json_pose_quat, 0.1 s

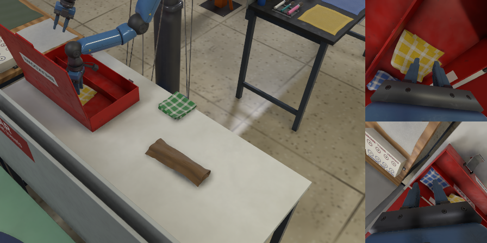R 423 -234 210, 45 -12 -88, -69 58 -43, 35. L 569 78 81, 7 -3 -100, 82 57 4, 35. Base. Camera 1274 1345 1305, -52 -45 -72, -67 74 3
{"right": {"position": [0.423, -0.234, 0.210], "rotation": [0.179, -0.430, 0.870, -0.160], "gripper": 0.035}, "left": {"position": [0.569, 0.078, 0.081], "rotation": [0.037, 0.461, 0.886, 0.001], "gripper": 0.035}, "base": [0.000, 0.000, 0.000]}

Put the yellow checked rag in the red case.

{"left": {"position": [0.572, 0.088, 0.072], "rotation": [0.026, 0.522, 0.852, 0.004]}}
